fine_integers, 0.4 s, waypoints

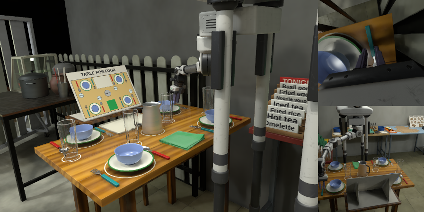R 824 -427 780, 24 0 -97, -1 -100 0, 22. Base. Camera -292 831 1216, 69 -67 -27, -71 -70 -5
82428,-42661,78028,31155,-216,3804,2243,0,0,0

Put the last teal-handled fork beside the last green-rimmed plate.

79455,-40553,88230,31151,-81,3919,6243,-9,0,-1
